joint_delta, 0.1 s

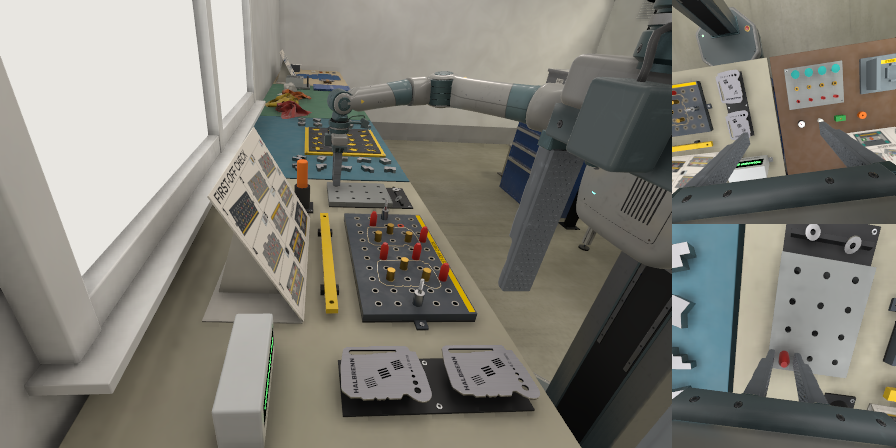R joints 90 61 -97 75 -88 82 -166, 639 -552 21, 0 0 -100, 0 100 0, 34. L joints 123 58 -101 92 108 -107 35, 570 430 314, 0 0 -100, 0 100 0, 128. Torso joints 687. Base. Camera 746 581 485, -9 -87 -49, -100 7 6

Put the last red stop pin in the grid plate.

R500500500499500500499466 B500500500
